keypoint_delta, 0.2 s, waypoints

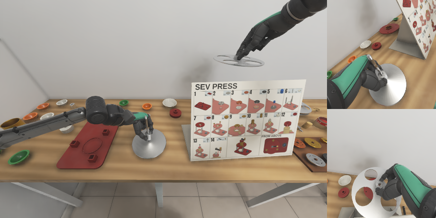R 283 105 438, -37 93 10, 28 1 96, 10, tips 16 29 124, 15 64 125, 7 45 62, -10 43 56, -22 42 51. L -64 374 281, 29 94 -17, -50 0 -86, 10, tips 15 -30 124, 15 -65 125, 6 -45 63, -10 -42 56, -22 -42 51. Base. Head 0 32. Camera 436, 0 64 77, 100 0 0

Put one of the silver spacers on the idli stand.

R500500500503500510497500490t501510497i502489497m500500501r500500500l501499501 L500520500505500510495500492t500490498i501509498m500500500r500500500l501500500 B500500500
